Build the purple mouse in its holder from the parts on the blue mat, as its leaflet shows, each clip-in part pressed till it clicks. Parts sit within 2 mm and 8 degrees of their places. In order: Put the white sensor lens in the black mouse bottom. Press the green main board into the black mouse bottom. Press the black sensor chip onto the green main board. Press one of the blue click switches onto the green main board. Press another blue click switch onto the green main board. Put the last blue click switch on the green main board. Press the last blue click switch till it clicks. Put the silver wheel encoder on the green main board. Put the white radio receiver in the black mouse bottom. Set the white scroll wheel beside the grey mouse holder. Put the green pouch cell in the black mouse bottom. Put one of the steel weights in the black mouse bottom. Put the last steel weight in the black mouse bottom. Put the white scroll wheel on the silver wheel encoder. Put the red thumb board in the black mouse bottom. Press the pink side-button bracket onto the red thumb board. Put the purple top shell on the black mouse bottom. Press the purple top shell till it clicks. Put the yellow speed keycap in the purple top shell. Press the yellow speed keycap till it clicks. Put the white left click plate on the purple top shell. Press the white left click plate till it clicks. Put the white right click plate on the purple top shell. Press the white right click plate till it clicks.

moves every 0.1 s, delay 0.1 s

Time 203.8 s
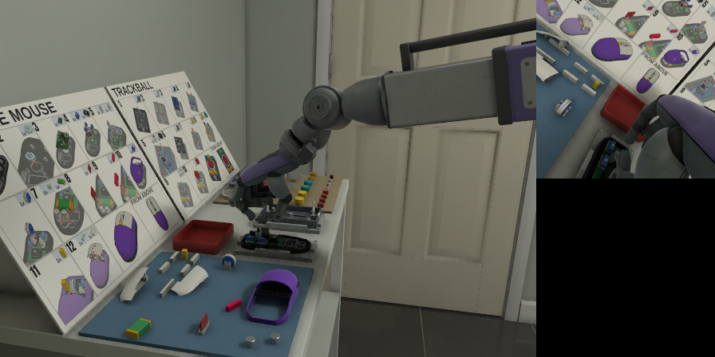C517 R497580449500600500404500529000t518535604i519561604m507533579r492529570l482531561e546525433

R481502465500501501500m500501503l500501507
R484505471m500501503
R488507479499501501500m500501502
R492507485
R496505490m500501501
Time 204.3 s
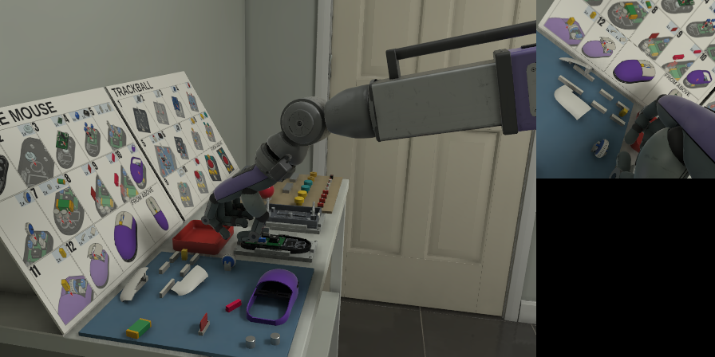C517 R487582432500600500405500531000t518535604i519561604m506535586r492531578l482532570e538526419

R499502496500500500500
hold
hold
R500503498500497500500t500498500i500501500
R499507496500494500500t500494502i499505501
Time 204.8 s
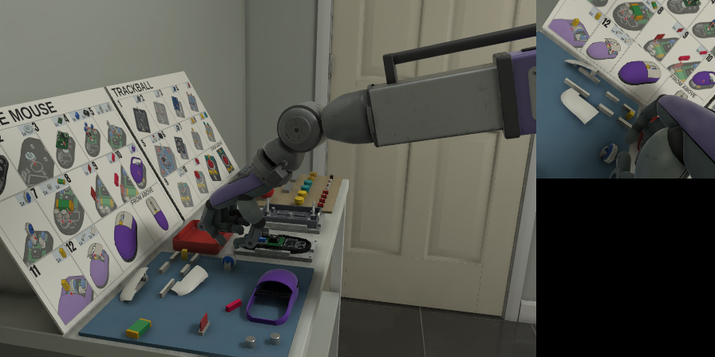C517 R486584430500600500405500531000t518535604i519561604m506536587r492531578l482532570e537528416

R499509497t500494500i499505501
R501509500
R501507500
R501505500i500501500
R501503500
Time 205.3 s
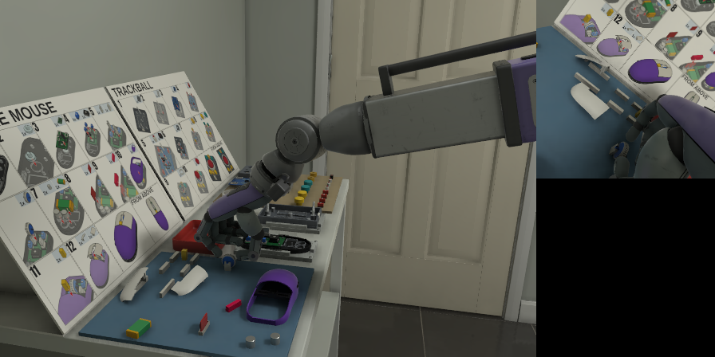C517 R485588429500600500404500526008t518528604i518566605m506536587r492531578l482532570e536532417

R501502500
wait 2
R501499501
hold
Rt500502500i500498500
Rt500505500i501495499
hold
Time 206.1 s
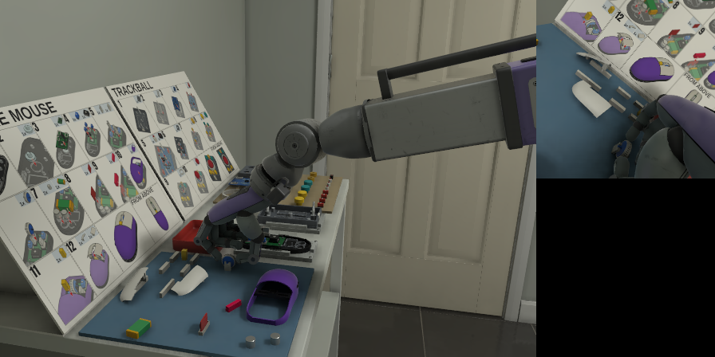C517 R486590429500600500404500526008t518529604i518566605m506536587r492531578l482532570e536533417

Rt500502500i500498499
Rt500501499i500498499m500500499
Rt500503497i500495498m500498496r500499496l501499497
Rt500504497m500498496l502499496
Rt500506498i501495498m500498496r500499496
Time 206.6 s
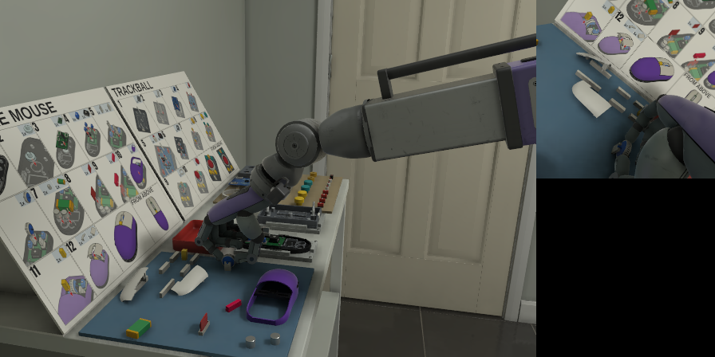C517 R485590429500600500404500526004t518531604i518563605m506536585r492531577l482532569e536533417

R501498500m500498496r500499496l502499496
R501495500i501495498m500498496r500499496l501499496
R502491501t501506497m500499496r500499496l501499496
R502485502m500499496r500499496l501500496
R503481504m500499496r500499496
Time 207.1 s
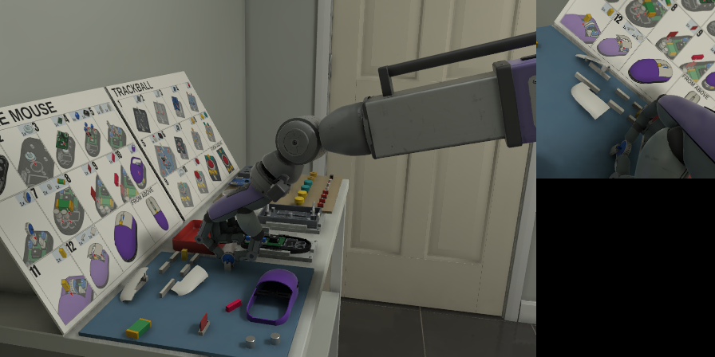C517 R486588429500600500404500526002t517531605i518563605m507533579r492529571l484530562e536531417

R508479514m500499496r500499496l500500498
R514480526m500499496r500500496l500500498
R519487536499501499500
R521495538m500500497r499500497l500501499
R518500534500501499500
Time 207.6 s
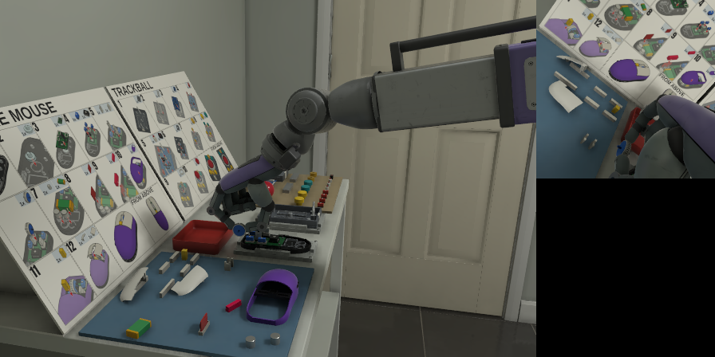C517 R491579439500600500404500527001t518531605i518563605m507531573r492528566l483530558e541524425

R515502528
R510505519500500499500t500506496m500501498r500501498
R507508511
R503506504
R502501501
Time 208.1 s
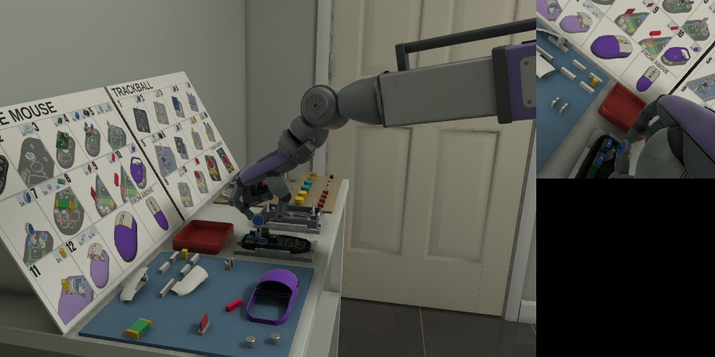C517 R497581451502600499404502527001t518531605i518563605m507532570r492528565l483531557e545525436

hold
hold
R501500500501501501500
R501501500502502501500
R501502500
R501503500
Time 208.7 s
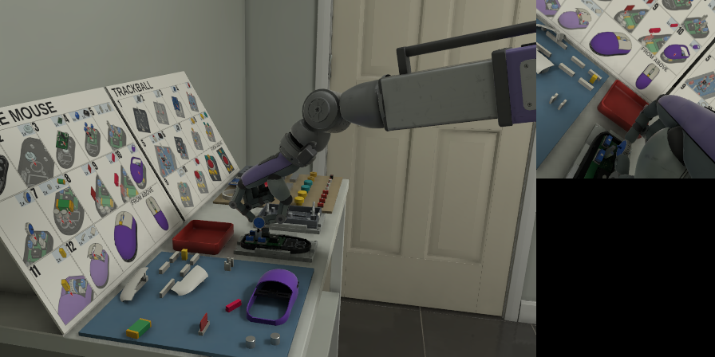C517 R497582452501600500404501529001t518531605i518563605m507532569r492529565l483531557e546526435

R501503500
R501503500
R501505500
R501506500
R501506500
